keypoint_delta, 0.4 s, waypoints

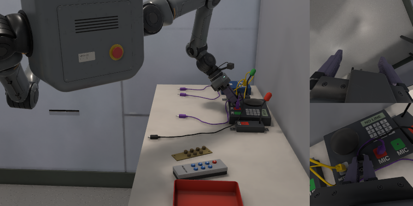R 351 572 1584, 60 75 -27, -40 0 -92, 15. L -482 516 1584, 0 100 0, 81 0 59, 94. Base. Camera 1416, 0 35 94, 100 1 0

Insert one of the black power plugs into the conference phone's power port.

R500500500506500514494500486 L500500500 B500500500
